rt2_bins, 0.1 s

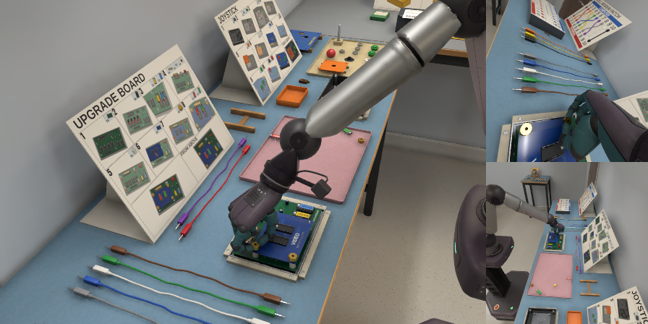R 523 256 29, -1 -1 -100, 60 80 -1, 3, tips 17 33 106, 18 58 108, 7 45 63, -10 42 57, -22 41 52. Base. Camera 275 859 693, 33 -75 -57, -92 -39 -3

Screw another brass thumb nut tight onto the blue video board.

0 128 129 128 128 128 107 255 128 128 128 128 128 128 128 128 128 127 129 127 128 128 128 128 128 128
